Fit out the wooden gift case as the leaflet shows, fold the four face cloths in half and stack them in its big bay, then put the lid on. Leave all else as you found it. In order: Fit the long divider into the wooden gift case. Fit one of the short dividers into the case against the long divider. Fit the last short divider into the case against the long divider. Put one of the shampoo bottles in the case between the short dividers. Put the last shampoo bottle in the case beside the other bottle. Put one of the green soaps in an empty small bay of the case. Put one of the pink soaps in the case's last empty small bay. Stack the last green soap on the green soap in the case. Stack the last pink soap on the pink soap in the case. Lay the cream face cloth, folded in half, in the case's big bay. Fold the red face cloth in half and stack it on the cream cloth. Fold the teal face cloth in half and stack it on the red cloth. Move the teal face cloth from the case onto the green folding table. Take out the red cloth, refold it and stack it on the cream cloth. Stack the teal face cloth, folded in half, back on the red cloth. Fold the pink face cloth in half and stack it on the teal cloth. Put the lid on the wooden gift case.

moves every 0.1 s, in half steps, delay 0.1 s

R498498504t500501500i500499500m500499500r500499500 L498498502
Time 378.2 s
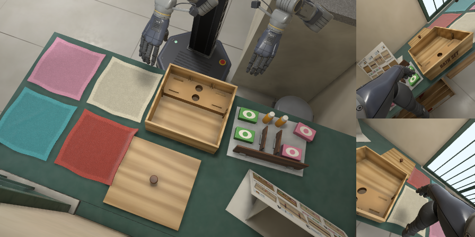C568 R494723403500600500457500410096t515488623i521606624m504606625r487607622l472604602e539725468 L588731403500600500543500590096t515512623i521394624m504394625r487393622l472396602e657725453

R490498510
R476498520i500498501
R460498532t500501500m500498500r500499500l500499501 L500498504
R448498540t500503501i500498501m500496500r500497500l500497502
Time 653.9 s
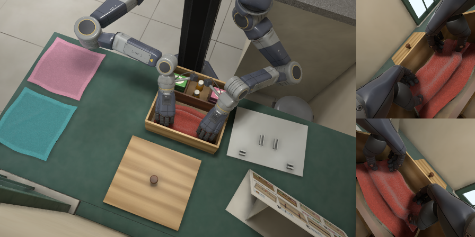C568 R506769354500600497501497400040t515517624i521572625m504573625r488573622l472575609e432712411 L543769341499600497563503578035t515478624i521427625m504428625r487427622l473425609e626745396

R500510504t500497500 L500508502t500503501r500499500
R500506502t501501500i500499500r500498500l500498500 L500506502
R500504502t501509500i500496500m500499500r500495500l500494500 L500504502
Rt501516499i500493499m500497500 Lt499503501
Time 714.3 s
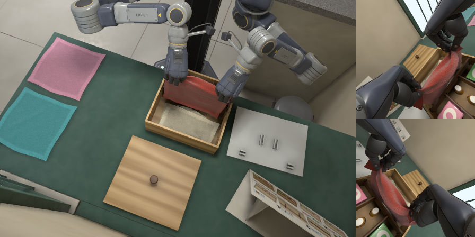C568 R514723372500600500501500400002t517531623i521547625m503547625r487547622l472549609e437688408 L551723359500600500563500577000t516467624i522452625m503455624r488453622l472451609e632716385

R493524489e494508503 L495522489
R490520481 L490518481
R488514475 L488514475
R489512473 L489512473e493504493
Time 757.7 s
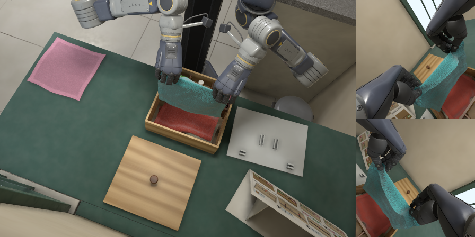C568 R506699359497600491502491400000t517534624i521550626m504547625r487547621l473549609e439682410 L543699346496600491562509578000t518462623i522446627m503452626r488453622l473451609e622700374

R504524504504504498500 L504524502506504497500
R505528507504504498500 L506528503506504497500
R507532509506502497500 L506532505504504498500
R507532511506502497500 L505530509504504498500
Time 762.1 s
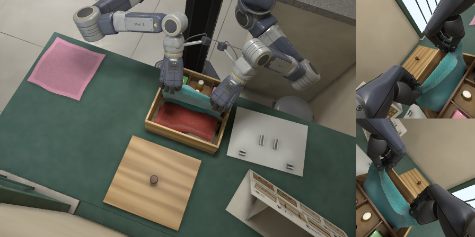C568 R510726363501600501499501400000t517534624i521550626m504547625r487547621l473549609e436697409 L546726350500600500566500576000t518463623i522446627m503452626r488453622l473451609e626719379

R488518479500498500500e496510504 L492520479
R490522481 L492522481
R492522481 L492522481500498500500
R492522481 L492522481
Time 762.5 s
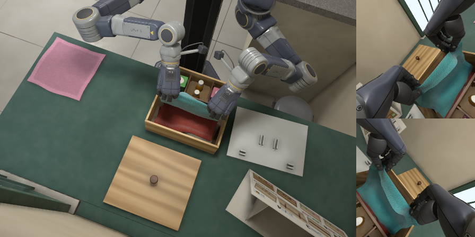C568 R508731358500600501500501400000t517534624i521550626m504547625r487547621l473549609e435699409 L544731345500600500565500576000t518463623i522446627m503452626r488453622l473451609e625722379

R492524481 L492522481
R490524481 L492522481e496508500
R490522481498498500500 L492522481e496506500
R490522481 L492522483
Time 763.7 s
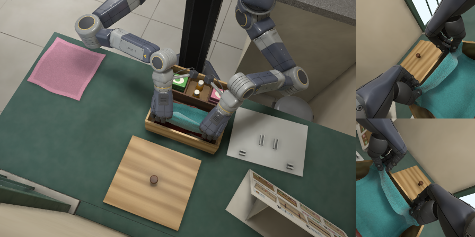C568 R503746344500600501501501400000t517534624i521550626m504547625r487547621l473549609e435708410 L539745331500600500563500577000t518463623i522447627m503452626r488453622l473451609e621728378

hold
hold
hold
R499502506 L501502506
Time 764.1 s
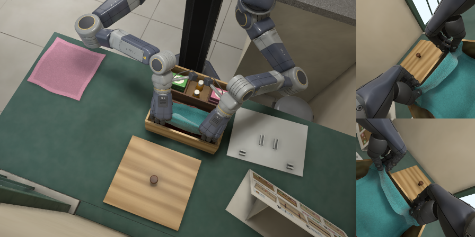C568 R503746344500600501501501400000t517534624i521550626m504547625r487547621l473549609e434708410 L539746331500600500564500577000t518463623i522447627m503452626r488453622l473451609e621729378

R501508510 L503506510
R502512514 L502512514
R504514517 L504514517
R504516519 L506516519
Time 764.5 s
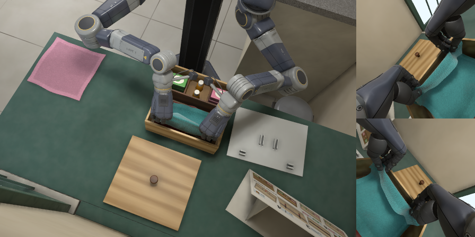C568 R503749346500600501501501400000t517534624i521550626m504547625r487547621l473549609e434709411 L540748333500600500564500577000t518463623i522447627m503452626r488453622l473451609e622731380

R504518521 L506518519
R504518521 L506518519
R504516521 L506516521e510510515
R506514521 L506514521e512508515
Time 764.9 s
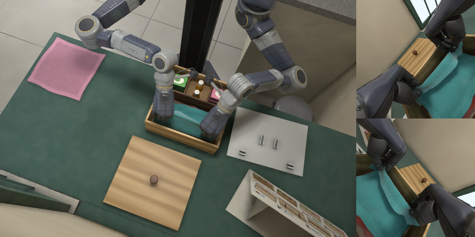C568 R504753350500600501501501400000t517534624i521550626m504547625r487547621l473549609e433712411 L541753337500600500563500577000t518463623i522446627m503452626r488453622l473451609e624734384

R506510523498500502500 L506510523
R507510525 L507508525
R507508525500500500500 L507508525
R507508525 L507508525
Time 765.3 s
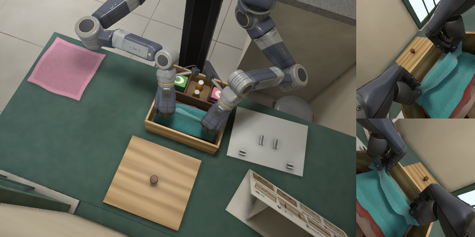C568 R506755355500600500501500400000t517534624i521550626m504547625r487547621l473549609e433713412 L543755342500600500563500577000t518463623i522447627m503452626r488453622l473451609e626736387

R505506525 L509508525
R507506527 L509508525500500500500
R507508525e500500500 L507508525
R506512521 L506510521
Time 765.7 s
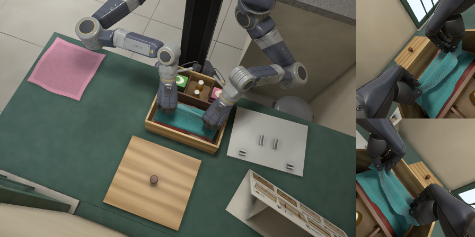C568 R508757360500600500501500400000t517534624i521550626m504547625r487547621l473549609e433714412 L544757347500600500563500577000t518463623i522446627m503452626r488453622l473451609e628739391

R503516512 L503514512500500500500
R498518502 L500518502
R495518493 L497518492
R493518489 L495518487
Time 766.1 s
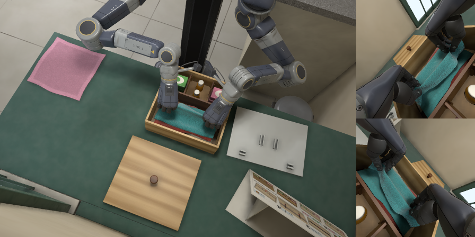C568 R508761360500600500501500400000t517534624i521550626m504547625r487547621l473549609e433716413 L545761347500600500563500577000t518463623i522446627m503452626r488453622l473451609e628742394

R493518489 L495518489e498500498
R495516491 L497516492
R497514494 L499514494
R498514496 L498514496
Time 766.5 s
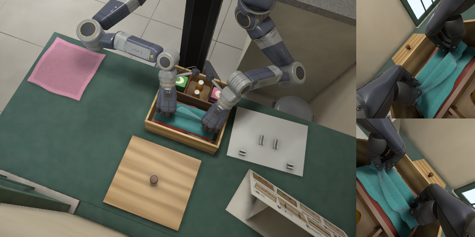C568 R507765358500600500501500400000t517534624i521550626m504547625r487547621l473549609e433718413 L544765345500600500563500577000t518463623i522446627m503452626r488453622l473451609e628743394

R498514498 L498512498
R498512500 L498510500
R498508502 L500508502
L500504502
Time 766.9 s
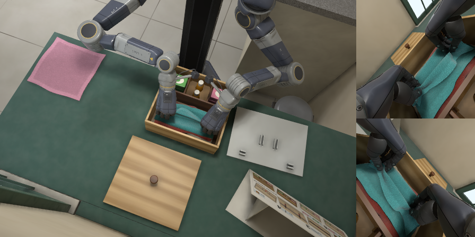C568 R507767357500600500501500400000t517534624i521550626m504547625r487547621l473549609e433720414 L544767344500600500563500577000t518463623i522447627m503452626r488453622l473451609e627744395

hold
hold
R500504502496500502500 L500506502496500502500
R500508502494500503500 L502510502492500501500
R500510504494500501500e498500502 L502508502494500501500
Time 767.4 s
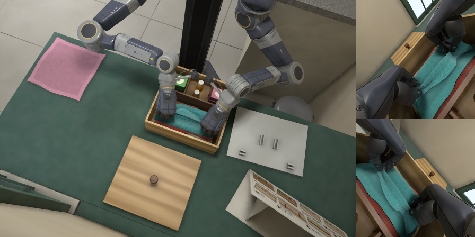C568 R507768357499600498501498400000t517534624i521550626m504547625r487547621l473549609e433721414 L544768344499600498563502577000t518463623i522446627m503452626r488453622l473451609e627745397

R498508504494500501500t503535483 L500508502496500502500t502467484
R498506502t501529489i498484493m501494496r500503500l499503501 Lt500474489i497519492m501507496r500498500l499498500
R500504502t499515496i499496497m500502498r500507500l499506501 L502504502t498488496i498507496m501498498r500494500l499495500
R500504504t498501500i500508500m500512500r500513501l500512500 L502504504t497502500i499495499m501489499r500488500l499489500
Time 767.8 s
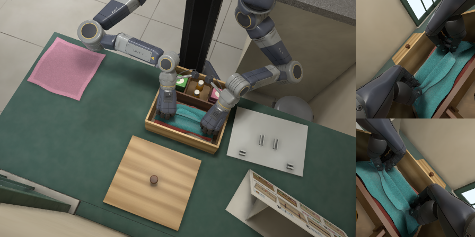C568 R507769357498600495501495400000t517534624i521551626m504548625r487548621l472550609e433720414 L544769344498600495563505577000t518462624i522446627m503452626r488452622l472450609e628747398

R500502504t498503500i501505499m500508500r500507500l500507500 Lt497500501i499498499m501493500r500492500l500494500
R500502504t498495500i500511499m500512500r500509500l500507500 L502502504t497509501i499493498m501488500r500489500l500491500
Rt498496500i500508499m500507500r500504500l500505500 Lt497508501i499496498
R502502504t498490500i500512499m500511500r500508500l500507500 L502502504t497513501i499491498m501487500r500491500l500492500
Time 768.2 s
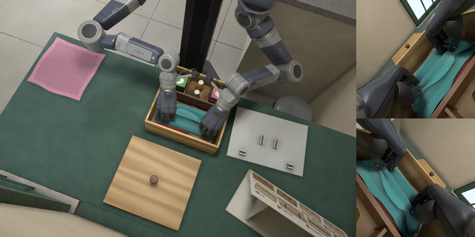C568 R507769358498600495501495400009t516535624i521560625m504560625r487559621l472560609e433721414 L544769345498600495563505577009t516464624i521440625m504440625r488440621l472440609e628747399

Ri500509500l500506500 Lt498511501m500491500r500496500
R501500506t499487500i500510500m500510500r500507500l500507500 L500502504t498513501i500490500m500489500r500493500l500493500
R501500506t500487500i499510500m500510500r500507500l500507500 L499502506t499512500i500490500m500490500r500492500l500493500
Rt500488500m500509500 Lt499511499i500491500m500491500r500491500
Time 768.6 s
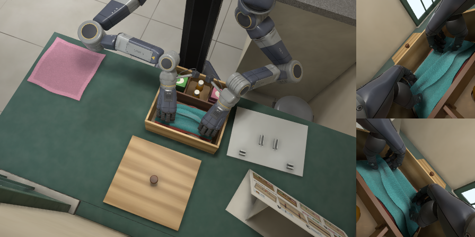C568 R507769358498600495501495400029t514526624i521571624m504570624r487567621l472569609e433721414 L544770345498600495563505577031t514476625i520431624m505429624r488433621l472431609e628747399

R502500504t500488500i500508500m500509501r500506500l500506500 L502500504t500510499i500491500m499492500r500491500l500494500
R502500504t500497501i500506501m500506501r500501500l500502500 L502500504i500493501r500493500
R501500506t501502501i500503501m500502501 L500500504t501502500i500493501m499493500r500497500l500499500
Rt501501501i500498501m500498501r500504500l500504500 L500500504t502496500i501499501m500498501r500502500l500499500
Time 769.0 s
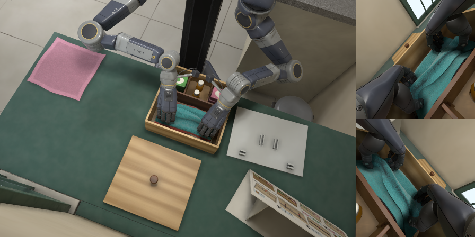C568 R507769359498600495501495400047t514517624i521580624m504578625r487572621l472574609e433721414 L544770346498600495563505577050t513486624i520422624m504421624r488423621l472425609e628747400

R502500504t501501500i501499500m500500501r500502500l500502500 L500500504t502488500i500505501m500502501
R502500504t500499500i501500500r500503500l500503500 L499500506t502483498i500509500m500505500
R501500506t500496500m500502500r500505500l500504500 Lm500504500
R501500506t500494500i500502500m500503499r500507500l500507500 L501500506t501496499i500502500m500502500r500499500l500498500
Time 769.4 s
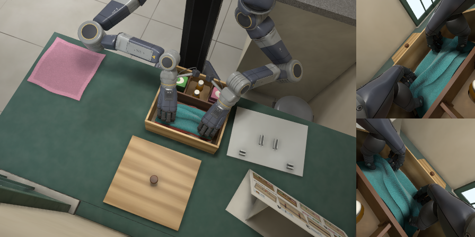C568 R508769359498600495501495400045t514519624i521579625m504578626r487575621l472577609e433721414 L544770347498600495563505577035t515474623i520426625m504422625r488425621l472424609e628748400

Rt501494500 Lt500508501i500497500m500499500r500497500l500496500
R502500504t501491500i500505501m500505500r500506500l501505500 L502500504t499519502i501490500m500494500r500491500l500490500
R501500506i500504501 L502500504t499514502i501495501m500499501r500497500l500497500
Rt500490500i500507500m500508500r500506500l500505500 L500498504t499519501i501488501m500492501r500490500l501494500
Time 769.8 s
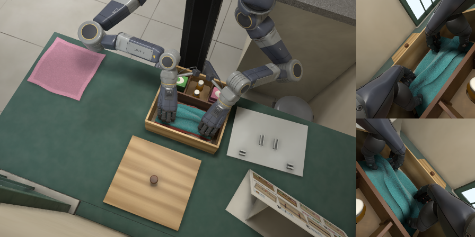C568 R508769360498600495501495400056t515511624i521583625m504582625r487582621l472585610e433721414 L545770347498600495563505577046t515482624i521422625m504420625r488420621l472417609e629748401

R500500504t500492500i500506500m500507500 L500498504t500515500i500489500m500492501r500491500l501498500
Rm500506500 L500500504t500511500i500489499m500491500r500492500
Rt500500499i500503500 Lt500501500i500493499m501494500r500498500l500498500
Rt500506500i500499500m500499500r500496500l500496500 Li500497500m500498500r500503500l499499500
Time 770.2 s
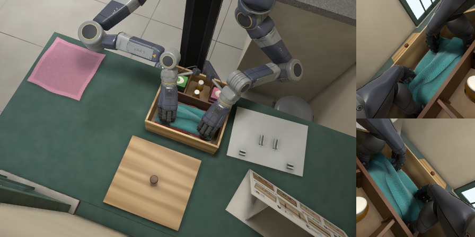C568 R508769361498600495501495400071t515503624i521589626m504589625r487587621l472589609e433721414 L545770348498600495563505577071t515498624i521411625m504412625r488412621l473414609e629748401

Rt500514500i500493500m500496500 Lt501490500i500505500m500503499r500507500l499503500
Rt501521500i500489500m500493500r500496500 Lt501483499i500510500m500506499
Rt501518499i500489500m500493500r500497500l500498500 Lt501478498i500513500m500508499
R500500502t500510499m500493500r500494500l500495500 Lt501485499i500511500m500508500r500505500l500504500
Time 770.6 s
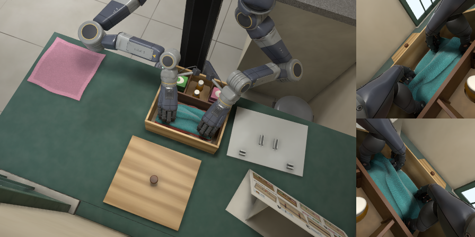C568 R508770361498600495501495400049t516519624i521581626m504585625r487583621l472585609e433721414 L545770348498600495563505577054t516485624i521416625m504415625r488418621l472417610e629748401

Ri500494499m500492500r500491500l500491500 Lt500493499i500508499m500508500r500508500l500507500
Rt499500500i500495499m500493500r500490500l500491500 Lt500499500i500506499m500507500r500510500l500509500
Rl500493500 Li500505500m500507500r500509500l500508500
Rt500499500m500497500r500495500l500496500 Lt500502500
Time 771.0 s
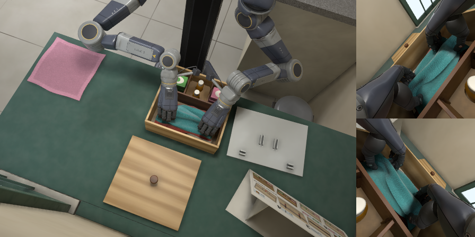C568 R508770361498600495501495400037t515524624i521575625m504576625r487574621l472575609e433721414 L545770348498600495563505577035t516475623i521426624m504424625r488426621l472425610e629748401

Rt500499500r500496500l500497500 Lr500504500l500504500
Rt500498500m500498500 Lm500502500r500503500l500503500
Lt499502501
Lt499502501
Lr500502500l500501500
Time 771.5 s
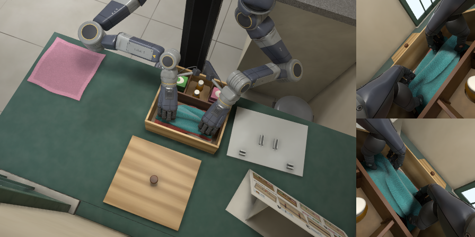C568 R508770361498600495501495400038t515521624i521575625m504574625r487570622l472572610e433721414 L545770348498600495563505577035t515478624i521427625m504428625r488433621l473431610e629748401

Rt500499501 Lm500502500
Ll500501500
Rt500499500
Rr500499500l501499500 Ll500501500
Rr500498500 L500498502r500501500
R500496502504500498500 L500496502504500498500t500501500
R500492502508500497500i500499500r500499500 L500492500508500497500m500501500
R500488500513500495500t500496501i500503501m500503500r500505500l499505501 L500488500511500495500t500505500i500496500m500496500r500494501l500494501
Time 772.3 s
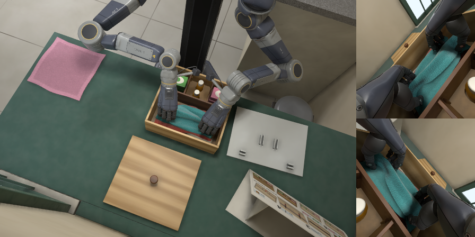C568 R508769361499600498501498400038t515521624i521574625m504574625r488569622l473571610e433721414 L545769348499600498563502577036t515479624i521427625m504429625r488434621l473432610e628746399

R500488502513500495500t500494500i500504500m500504500r500509500l500509500 L500488502511500495500m500495500r500491500l500491500
R500488502513500495500t500491500i500508500m500508500r500512500l500513499 L500488502513500495500t500509500i500490500m500489500r500488500l500484499
R500490502512500497500t500495500i500504500m500504500r500508500l500508499 L500490502513500495500t500504500i500496500m500495500r500491499l500491499
R500490502508500497500t500498500 L498492504508500497500t500503500i500497500m500497500r500494500
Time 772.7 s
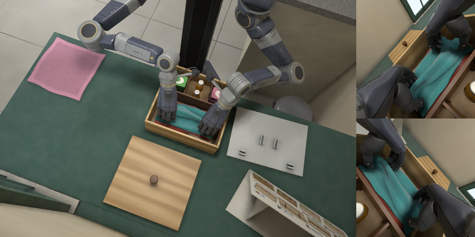C568 R508767361502600508502508400053t515513624i521581625m504581625r487580622l472583609e433720413 L545767348503600508563492577051t515486624i521420625m504420625r488422622l473417609e627743393

R500494504504500498500t500504500i500499500r500496500l500495500 L500494504504500498500t500498500i500503500m500502500r500499500l500502500
R500494504t500509500i500497500m500498500r500494500l500494500 L500494504m500502500r500501500
Rt500505500i500495500m500495500r500496500l500496500 L500496504t500495500i500505500m500505500r500505500l500505500
R500498504i500495500m500495500l500499500 L500496504t500493500i500502500m500501500r500506500l500505500
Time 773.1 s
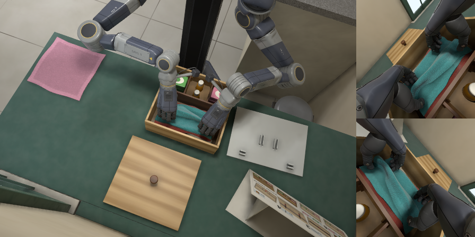C568 R508766361503599510502510400044t515519624i521578625m504579625r487576622l472578609e433719413 L545766348504599510563490577046t515484624i521423625m504422625r488422622l473420609e627742392

R499498506t500507499i500496500m500497500r500497500l500497500 L502496504t500500501r500502500l500501500
R499496506t500499500i500499500r500499500l500499500e498492500 L502496504t500498500i500502500m500501500r500505500l500505500
Rt500503500i500495500m500495500r500495500l500495500 L500496504t501489498i500507499m500505499l500505500
R500496502i500495500 L500496504t500495500i500505500m500505500r500504500l500504500
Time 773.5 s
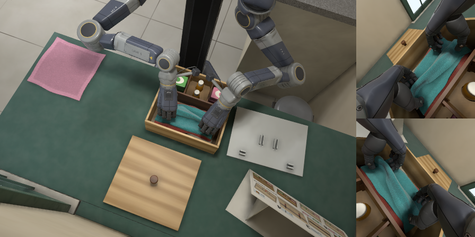C568 R508765362503599510502510400039t515521624i521574625m504575625r488574622l472576609e433718413 L545765349504599509563490577038t515479624i521426625m504425625r488428622l473426609e627741392

R500494502t500503500m500495500 L500494502i500504500m500504500l500502500
R500490502t500508498i500496499m500498499r500496500l500496500 L500490502t499500500i500500501m500500501r500503500l500503500
R500486502t500499500i500499500m500499500r500499500l500499500 L498488502t501486497i500507499m500503500r500504500l500504500
R500482500498500500500t500502500i500498500m500499500r500495500l500495500 L498482502498500500500t500499500i500501500m500501500r500502500l500501500
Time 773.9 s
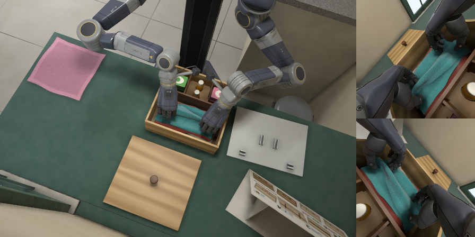C568 R509763362503599510502510400028t515527623i521569625m504570625r488569622l472571609e433717413 L545763349503599509563491577028t515473624i521431625m504428625r488431622l473429609e627741392

R498480498496500502500t500505500i500496500m500498500 L498478500496500502500t500504501m500502500r500498500l500498500
R496476498494500501500t500499500i500501500m500500501r500502500l500502500 L498474498494500503500e503486492
R498476496494500501500m500501500 L496476496494500503500
R498484498496500502500t500495501m500501500 L498486498t500501500i500499500
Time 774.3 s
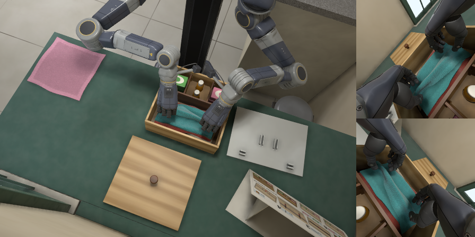C568 R508759361502600506502506400028t515526624i521569625m504570626r487569622l472571609e433715412 L545759348502600505563495577031t515476625i521431625m504430625r488429622l473428609e627738390

Rt500498501 L500496502498500500500
hold
hold
R498504500496500502500t500497500i500503500m500503500r500503500l501503500 L497502494496500502500r500501500
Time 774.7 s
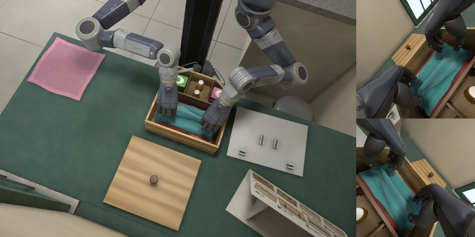C568 R508758360502600505502505400031t515524625i521570625m504570625r487570622l472572609e433715412 L545758348502600505563495577031t515476624i521430625m504430625r488429622l473428609e628738390

R496508496492500503500t500496500i500504500m500504500r500504500l501504500 L494506485494498503500t500499500l500501500
R495512493490500503500t500495500i500505500m500505500r500505500l500505500 L492512483492498503500i500501500m500501500
R497516494490500503500 L494516485492500503500
R496518496490500503500t500496500i500504500m500504500r500504500l500504500e498508504 L497518492492500503500
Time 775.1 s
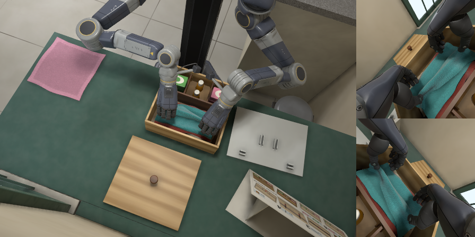C568 R507761359499600499502499400041t515519625i521575625m504575625r487575622l472577609e433717413 L543761344500600499563501578030t515475624i521431625m504431625r488430622l473428609e627741392

R498520500492502503500e500508502 L498520498490500503500
R500522502e498506502 L498522504
R502522504498500500500 L500522504
R500520502 L500520502
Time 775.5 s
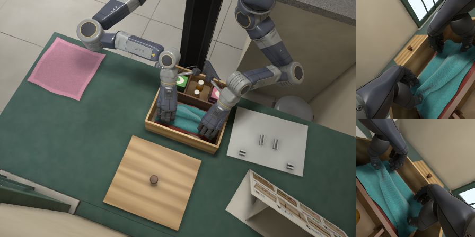C568 R507766358498600495501495400046t515516625i521577625m504578625r487578622l473580609e433718413 L543766343498600495563505578029t515475624i521431625m504431625r488430622l473428609e627745396

R500518502 L500518502
R500514502 L500512502
R498510502 L500510502
R498506502
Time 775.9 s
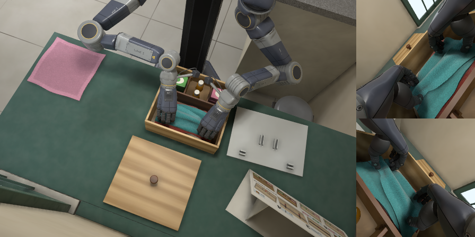C568 R507769358498600495501495400046t515516625i521578625m504578625r487578622l473580609e433720414 L543769343498600495563505578029t515475624i521431625m504431625r488430622l473428609e627747398

L500504502t500501500
R500502502i500499500
hold
Rm500499500
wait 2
Rt500498499i500501500m500501500r500501500l500501500 L502502504t500503500i500498500m500498500r500498500l500498500
R500500504t500497499i500502500m500502500r500502500l500502500 L501502506500502500500t500506500i500496500m500495500r500496500l500496500
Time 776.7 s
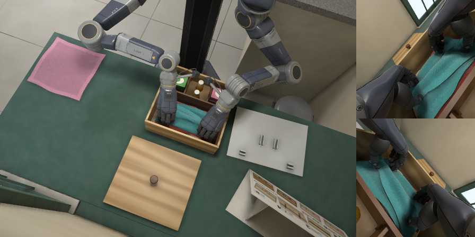C568 R507769358498600495501495400046t515516624i521577625m504577625r487578622l473580609e433720414 L543769343498600495563505578030t515475624i521430625m504431625r488430622l473428609e627747398

L501502506i500495500r500495500
R502500504t501496500i501502500m501503500r500502500l500502500 L501502506500500500500t500508500i500494500m500494500r499494500l499496500
R502500504 L501500506t500506500m500495500r499495500
R502500504t501496501i500503501m500503501r500502500l500502500 L501500506t500507500i500494500m499494500r500494500l500496500
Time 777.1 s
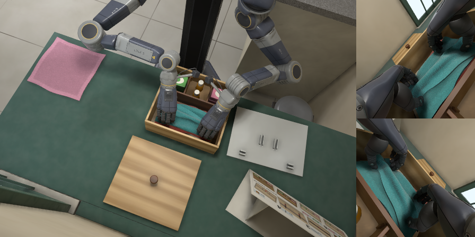C568 R507769359498600495501495400051t515513624i521580625m504580625r487580622l473582609e433721414 L544769344498600494563505577042t515482624i521425625m504425625r487423622l472423609e627747399

R500500504t500497501m500503501l500501500 L501500506m499495500r500496500
R500500504t500497500i500503500m500504500r500502500l500502500 L501500506t500506500i500494500m500494500r500495500l500496500
R500500504t500498501l500501500 L501500506m500496501l500498500
R502500504t500497500i500503499m500503499r500502500l500502500 L501500506t500505500i500494500m500495500l500497500
